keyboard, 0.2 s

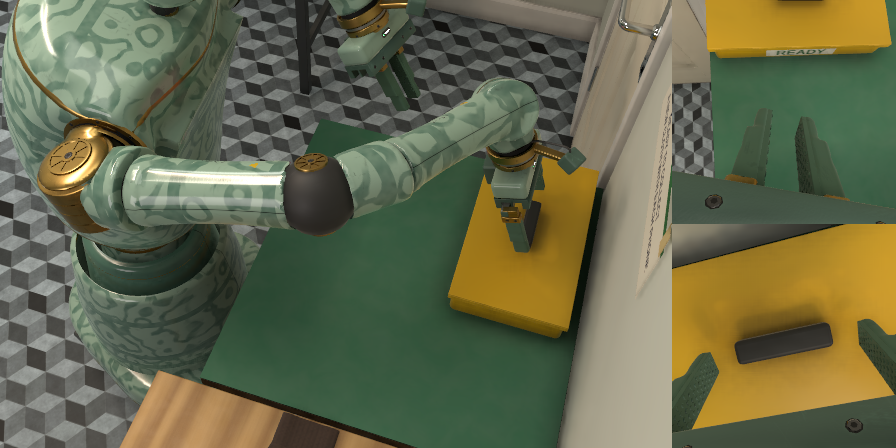R 281 952 688, 33 94 -12, -33 -1 -94, 110. L 98 840 816, 46 83 -30, -57 1 -82, 20. Camera 1041, 0 82 57, 100 0 0

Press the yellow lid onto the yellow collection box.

R> a20 r27 s8
